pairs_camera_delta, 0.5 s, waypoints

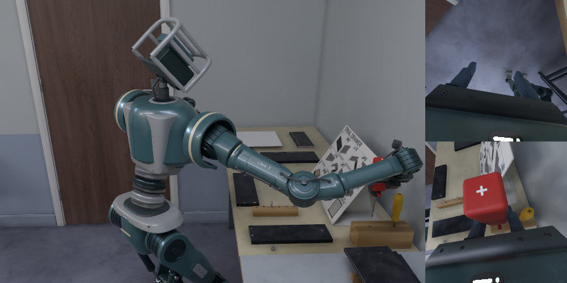R 547 136 1247, 1 39 92, 100 -2 0, 42. L -126 -4 2048, 1 93 36, 68 26 -69, 84. Base. Camera 829, -1 -93 -36

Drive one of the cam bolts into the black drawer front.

R: position x=-1 y=-46 z=-18 rotation rx=+0.1 ry=+0.0 rz=+0.0 grip=-10 | L: position x=+0 y=+0 z=+0 | base forward=+0 left=+0 turn_left=+0.0
